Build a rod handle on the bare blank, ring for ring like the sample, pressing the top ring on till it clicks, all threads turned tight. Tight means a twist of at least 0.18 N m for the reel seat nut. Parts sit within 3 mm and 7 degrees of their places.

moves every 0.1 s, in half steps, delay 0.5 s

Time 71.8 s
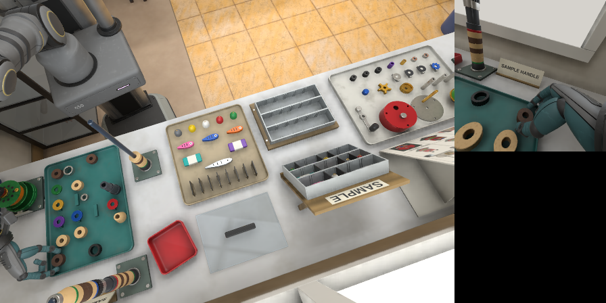C567 R378662238549587509518500402016t513519605i513560605m506536562e371590325

R519424525500492500500t500512497i501488497m500500497
R535410544500484500500t501511497m500500497e522440538
R549404562502478500500
R558400574502472500500m500500497
R563400579502470500500
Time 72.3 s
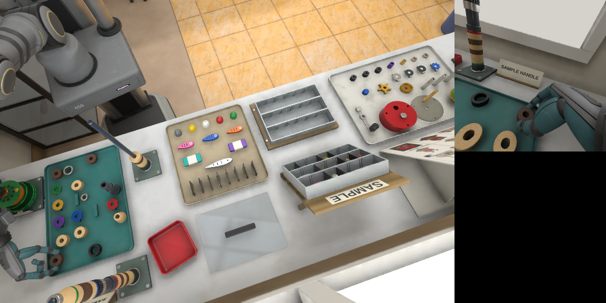C567 R378660238549587509518500402014t513521605i513558605m506536560e371589325

R563398581500470500500
R565398583500470500500m500500498
R565398583500470500500
R565398583502468500500
R565398583502468500500m500501499
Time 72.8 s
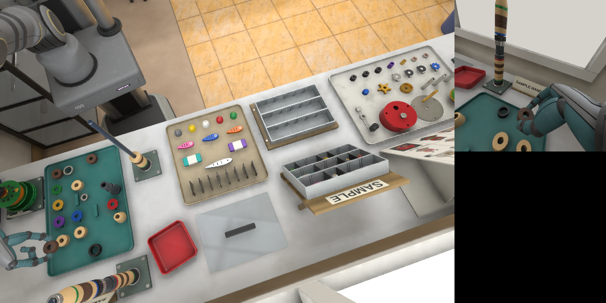C567 R385643248548587515530500405013t513521604i512558605m506536556e375578333

R565398583502468500500e497456566
R563398583502470500500
R563396583502470500500
R563398583502470500500
R563398581500470500500
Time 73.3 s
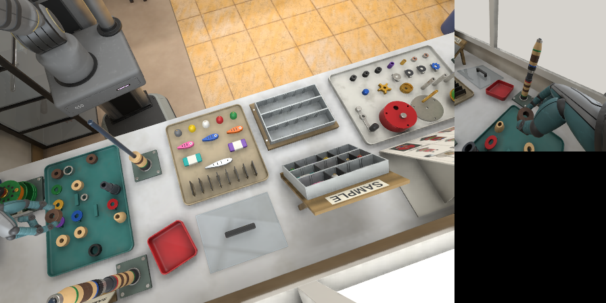C567 R398624264544587524548500412013t513521604i512558605m506536554e376564347

R563406579500468498500
R562418577500470498500
R563440579502476500500
R563460583502486500500
R556482575
